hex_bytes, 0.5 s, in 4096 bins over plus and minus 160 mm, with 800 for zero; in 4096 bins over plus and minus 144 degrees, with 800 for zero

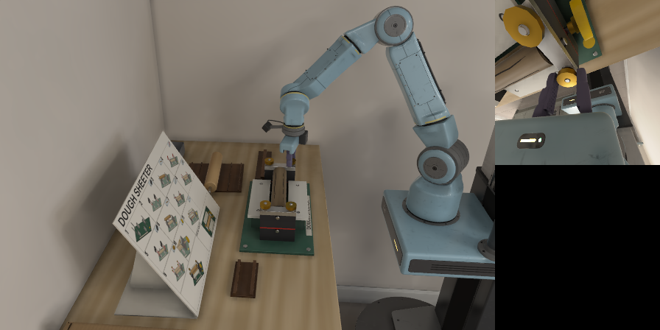R 134 656 1179, 1 100 1, 34 -1 94, 29. Base. Camera 783, 0 50 87, 100 1 0

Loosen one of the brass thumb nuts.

7AF82D8018007FF942645800800800
